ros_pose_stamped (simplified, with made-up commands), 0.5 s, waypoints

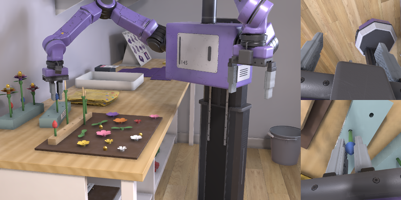R 518 -426 108, 0 -3 -100, 97 -26 1, 17. L 455 402 254, 0 0 -100, 0 -100 0, 94. Base. Camera 1353 845 484, -72 -64 -26, -67 74 0
right_pose: {position: {x: 0.5181, y: -0.4260, z: 0.1081}, orientation: {x: 0.793, y: 0.608, z: -0.009, w: 0.013}}
right_gripper: {position: 0.0166}
left_pose: {position: {x: 0.4552, y: 0.4018, z: 0.2541}, orientation: {x: -1.000, y: 0.000, z: 0.000, w: 0.000}}
left_gripper: {position: 0.0940}
base: {forward: 0.0000, left: 0.0000, turn_left: 0.000}

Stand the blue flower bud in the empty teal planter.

right_pose: {position: {x: 0.5180, y: -0.4262, z: 0.1006}, orientation: {x: 0.794, y: 0.608, z: -0.009, w: 0.013}}
right_gripper: {position: 0.0139}
left_pose: {position: {x: 0.4553, y: 0.4018, z: 0.2540}, orientation: {x: -1.000, y: 0.000, z: 0.000, w: 0.000}}
